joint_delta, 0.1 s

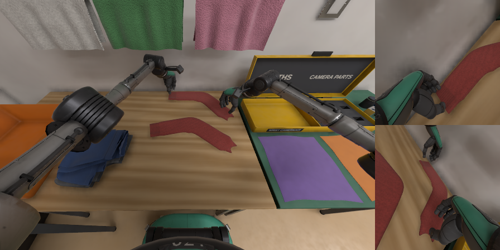R joints 65 49 -59 91 65 -58 7, 602 -192 49, -1 0 -100, 87 50 -1, 35, tips 15 22 124, 21 72 125, 4 71 126, -13 72 121, -27 74 109. L joints 82 1 -49 24 45 -53 2, 757 91 50, 0 1 -100, -96 27 0, 32, tips 15 -24 124, 21 -70 125, 4 -71 125, -13 -71 122, -28 -73 109. Torso joints 220. Base. Head 0 41. Camera 149 0 465, 64 0 -77, 0 -100 0

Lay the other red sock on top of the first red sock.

R496495498492496507498499t500500500i500500500m500500500r500501500l500500500 L501491502477502513490500t500500500i500500500r500500500l500500500 B500500500
